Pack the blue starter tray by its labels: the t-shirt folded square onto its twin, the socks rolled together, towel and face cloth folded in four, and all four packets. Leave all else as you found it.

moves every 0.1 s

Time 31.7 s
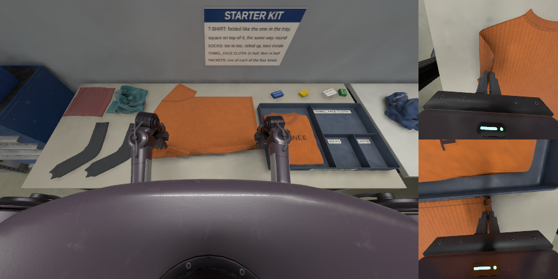C563 R564681334500600499502500400004e553624244 L439663325500600500499500600005e445624236 E500563

Re503480502 L500480499e499480502
Re503480502 L500481499e499480502
Re503481503 L500483499e499481501
Re503484503 L500485499e499484501
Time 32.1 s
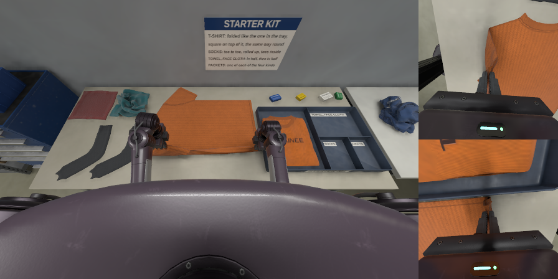C563 R564690334500600499502499400004e554624244 L439664325500600500499500600005e445624236 E500563

Re502487503 L500487499e500488502
R500498499e502490503 L500490499e500491502
Re501493503 L500492499e500493502
L500495499e500496502
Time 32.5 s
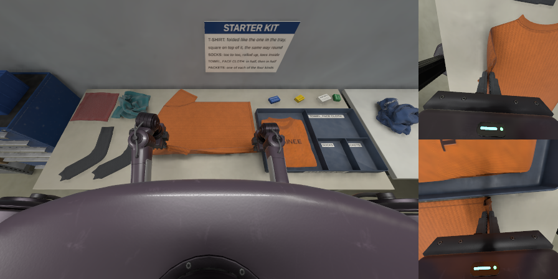C563 R564693334500600500502500400004e555623245 L439664325500600500499500600005e445623236 E500563

hold
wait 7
L499499498
R500499498 L499499497 B501500500
R500499496 L500499496 B503500500
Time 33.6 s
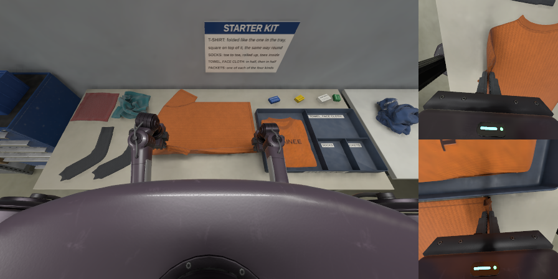C563 R564693334500600500502500400004e555623245 L439664324500600500499500600005e445623235 E500563

R499499495 L500499495 B504500500
R499499494 L500500494 B505500500
R500499493 L500500493 B507500500
R500500491 L500499491 B508500500
